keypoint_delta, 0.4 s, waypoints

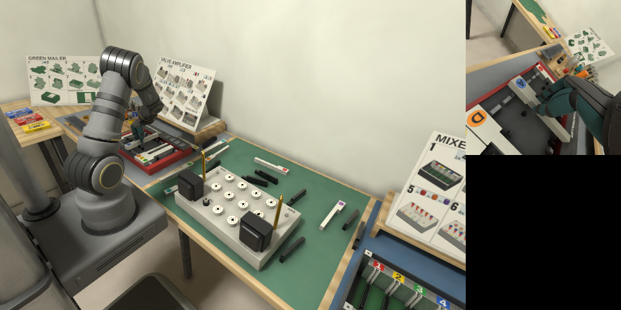R -387 540 900, -1 100 -3, -83 1 56, 7, tips 13 30 106, 18 51 107, 3 49 106. Base. Camera 610, 3 56 83, 100 -5 0

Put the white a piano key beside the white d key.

R500517500494501503506500495t500517494i500493498m501490495 B500500500
